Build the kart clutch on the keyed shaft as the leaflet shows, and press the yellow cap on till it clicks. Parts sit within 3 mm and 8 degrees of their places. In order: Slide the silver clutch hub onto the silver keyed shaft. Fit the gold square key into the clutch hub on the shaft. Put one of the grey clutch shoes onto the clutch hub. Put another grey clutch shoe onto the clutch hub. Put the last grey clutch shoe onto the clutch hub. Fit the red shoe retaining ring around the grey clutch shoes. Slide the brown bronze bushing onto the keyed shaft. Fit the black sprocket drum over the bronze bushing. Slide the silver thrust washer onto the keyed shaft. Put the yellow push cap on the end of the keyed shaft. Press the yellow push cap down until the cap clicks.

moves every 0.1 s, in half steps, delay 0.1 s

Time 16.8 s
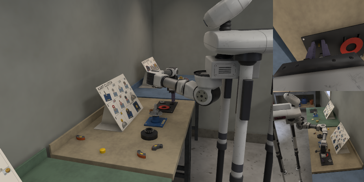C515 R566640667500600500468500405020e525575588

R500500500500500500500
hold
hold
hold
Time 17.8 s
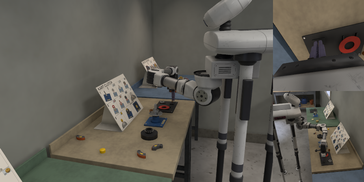C515 R566636667500600500467500405004e525573587

R477432447500496500500
R471442428500494500500e453470441
R463448411498494499500e444474424
R456452398498494499500e443474412
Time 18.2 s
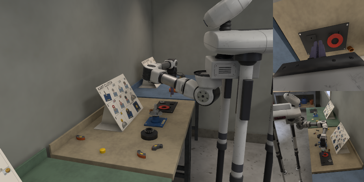C515 R560620654500600501471501404004e514563573

R452458392498492499500
R454462389498492499500
R454462389498492499500
R454462389497492501500
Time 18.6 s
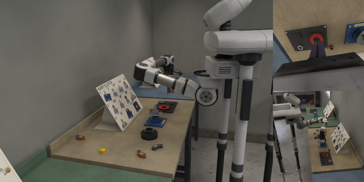C515 R552612634500600501476501403004e505559556

R453464390497492501500
R453464390498492499500e479496383
R454468389498492499500e485504379
R453474390498492499500e492508378
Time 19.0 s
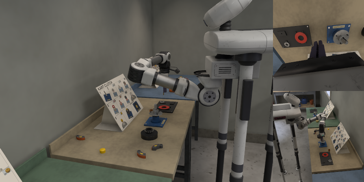C515 R542604610500600500482500402004e499556531

R459490402498492499500
R466510419498494499500
R477538447
R487560472
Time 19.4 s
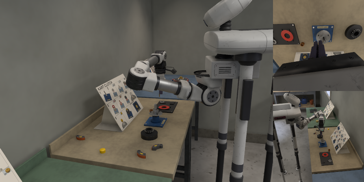C515 R533602588500600500487500401004e498558507

R494572490
R498568499500498500500e493538496
R500552500
R500534500
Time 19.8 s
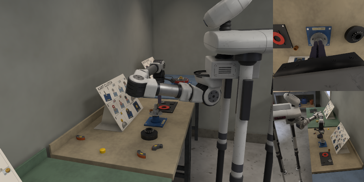C515 R531616585501600499488499401004e497566502

R500516500
hold
hold
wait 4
R496500500
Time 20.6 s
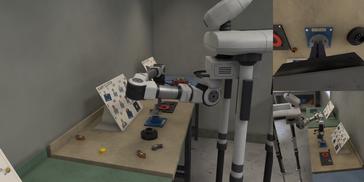C515 R531620585500600499488499401004e497568502

R490502502500502500500
R490502502
R493500501
R496500503
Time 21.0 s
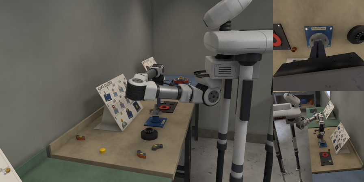C515 R530621585501600499487499401004e497569502

R500500504500502500500
R498500504502512501500
R498500499502524501500
R498500499502528501500
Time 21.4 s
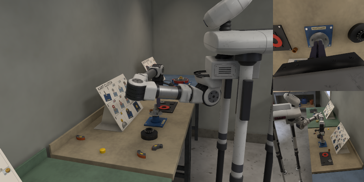C515 R529621585500600499481500402004e497569502

R496502498500524500500
R496506498500514500500
R498510499
hold
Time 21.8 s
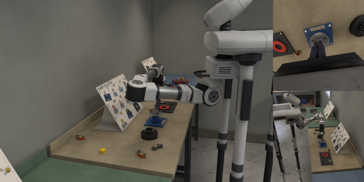C515 R529621585500600500467500406004e496570502

hold
hold
R498512499
R498522499
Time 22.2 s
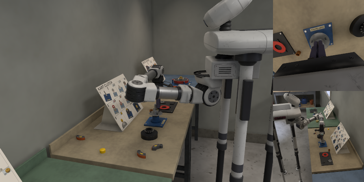C515 R529622585500600500467500406004e496571502

R500520500
R500514500
hold
hold
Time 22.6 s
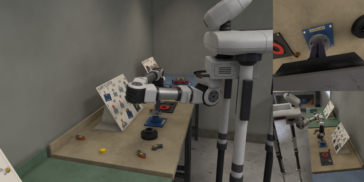C515 R529626585500600500467500406004e496572501

hold
R500500500500500500510
hold
hold
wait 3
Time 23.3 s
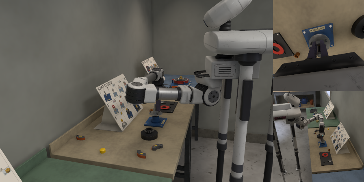C515 R529626585500600500467500406014e496573501

R503494499
R505482498
R504460497
R502436496500502500500e504472500
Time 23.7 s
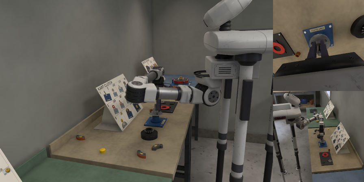C515 R530623585500600500467500406014e496572501

R486430487500508500500e507478486
R464442469500518500500e513486460
R440462451500530500500e525480430
R422484436500538500500e538476409
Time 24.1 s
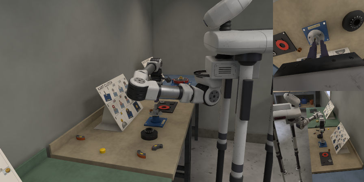C515 R525610580500600500458500409014e498567497

R413502427500542500540e542492405
R409512422499546502540e538518412
R406518423499548502540e540512422
R405520425499548502540e540510433
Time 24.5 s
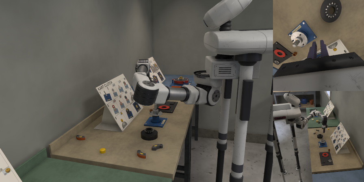C515 R506610564500600500431500427014e506566477

R404520427499548502540
R404522429500548500540
R399522433500548500536e525502468
R398522435499550502500e520492477
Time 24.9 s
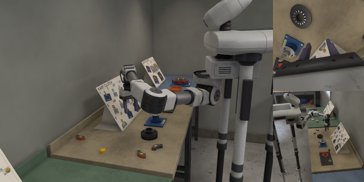C515 R485615548501600500410501456054e513571465

R396520440500550504500
R392522447501550503500
R386522456499550502500
R383520465499550502500
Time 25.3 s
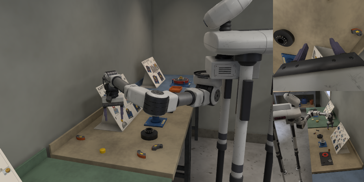C515 R459620533500600500400500496073e514573464

R382520482499548502500
R380520504499546502500
R382522523499542502500
R388526534501538503500
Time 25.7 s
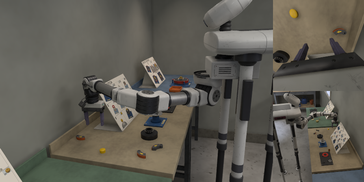C515 R436624531501600500404501527073e507575473

R400530536500534504500
R421534530498528504500
R447534523499518502500
R472530515499510502500
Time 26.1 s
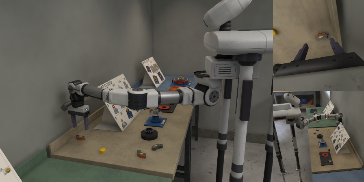C515 R417631537501600500412501548073e497578495

R488520510
hold
hold
hold
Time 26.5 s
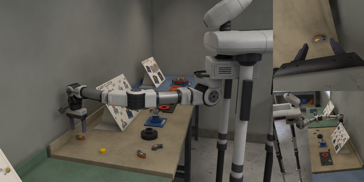C515 R414634538500600499413500550073e496580500

hold
hold
R502514501
R502530501
R502544501
